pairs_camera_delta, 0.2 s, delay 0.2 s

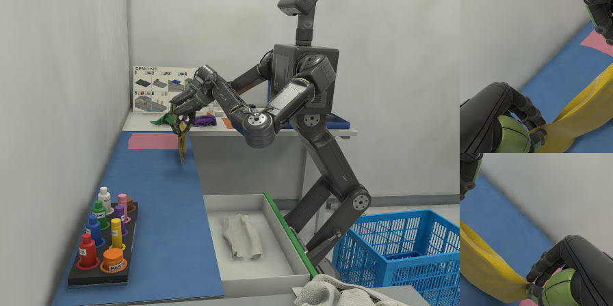R -206 -135 1566, -10 95 30, -94 1 -35, 0, tips 15 39 123, 20 54 125, 4 54 125, -13 50 122, -27 51 109. L -176 -77 1401, -12 94 31, 99 12 0, 1, tips 16 -41 122, 20 -56 124, 4 -57 125, -13 -54 121, -28 -55 109. Base. Camera 1321, 5 -95 -32

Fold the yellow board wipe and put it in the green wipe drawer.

R: position x=+34 y=+0 z=+5 rotation rx=+0.0 ry=-0.8 rz=+0.1 thumb thumb_x=+0 thumb_y=+6 thumb_z=-2 index index_x=+0 index_y=-3 index_z=-1 middle middle_x=+0 middle_y=-1 middle_z=-1 ring ring_x=+0 ring_y=+1 ring_z=+0 little little_x=+0 little_y=+0 little_z=+0 | L: position x=+35 y=+0 z=+6 rotation rx=+0.2 ry=+0.2 rz=+0.7 grip=-1 thumb thumb_x=+0 thumb_y=-2 thumb_z=-1 index index_x=+0 index_y=+3 index_z=-1 middle middle_x=+0 middle_y=+0 middle_z=+0 ring ring_x=+0 ring_y=+0 ring_z=+0 little little_x=+0 little_y=+0 little_z=+0 | base forward=+0 left=+0 turn_left=+0.0
